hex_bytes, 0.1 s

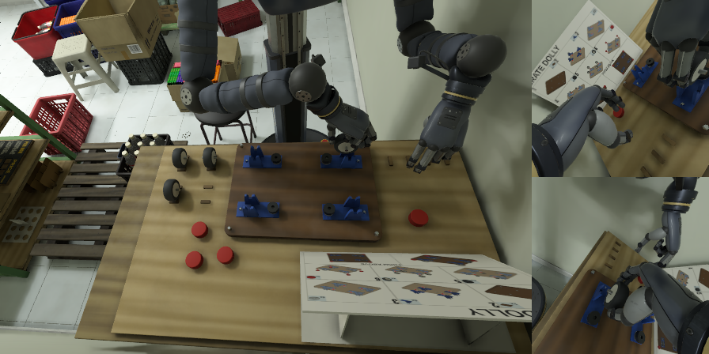R 147 563 425, -1 100 -1, 99 1 -13, 55, tips 15 13 125, 23 83 125, 6 83 125, -10 43 56, -22 41 51. L 300 555 363, 0 100 0, 48 0 88, 46, tips 16 -16 124, 24 -77 126, 6 -78 126, -10 -40 66, -21 -39 60. Camera 1548, -9 86 50, 99 11 0

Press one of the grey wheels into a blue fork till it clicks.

8098218008038007ED949800800800800800800800800800800800800800800800800800800800800800840800800800800800800800800800800800800800800800
